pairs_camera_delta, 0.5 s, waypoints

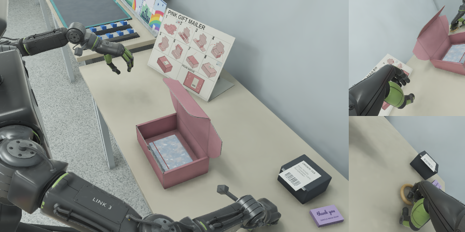R 258 334 1032, 1 75 66, 73 -46 50, 14, tips 17 27 106, 17 68 107, 6 44 74, -10 40 66, -21 39 60. L -203 -185 1313, 31 70 64, -95 23 21, 30, tips 15 -24 125, 21 -69 125, 4 -70 126, -12 -70 122, -28 -72 109. Base. Camera 1733, -1 -75 -66

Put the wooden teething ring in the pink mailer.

R: position x=-1 y=+3 z=+2 grip=-1 thumb thumb_x=+0 thumb_y=+0 thumb_z=+0 index index_x=-1 index_y=+0 index_z=+0 middle middle_x=+0 middle_y=+0 middle_z=+0 ring ring_x=+0 ring_y=+0 ring_z=+0 little little_x=+1 little_y=+0 little_z=+0 | L: position x=+0 y=+0 z=+0 grip=-1 thumb thumb_x=+0 thumb_y=+0 thumb_z=-1 index index_x=+0 index_y=+0 index_z=+0 middle middle_x=+0 middle_y=+0 middle_z=+0 ring ring_x=+0 ring_y=+0 ring_z=+0 little little_x=+0 little_y=+0 little_z=+0 | base forward=+0 left=+0 turn_left=+0.0
